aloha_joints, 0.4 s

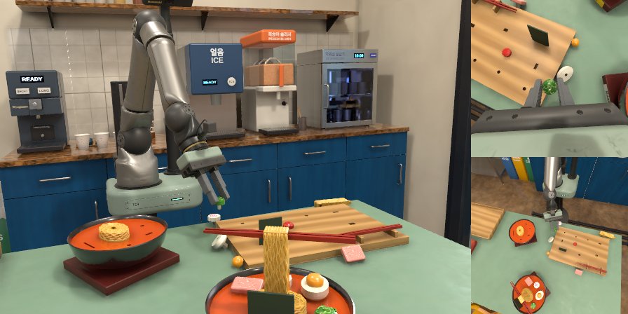R joints -26 19 -16 122 70 15 99, 559 143 963, 51 26 -82, 46 -89 0, 26. Torso joints 500. Base. Camera 1393 -101 1224, -93 32 -19, 33 94 -3
[-0.445, 0.329, -0.277, 2.131, 1.223, 0.256, 1.732, 0.24, 0.500, 0.000, 0.000, 0.000]

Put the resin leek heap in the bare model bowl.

[-0.307, 0.386, -0.365, 1.994, 1.112, 0.448, 1.712, 0.00, 0.500, 0.000, 0.000, 0.000]
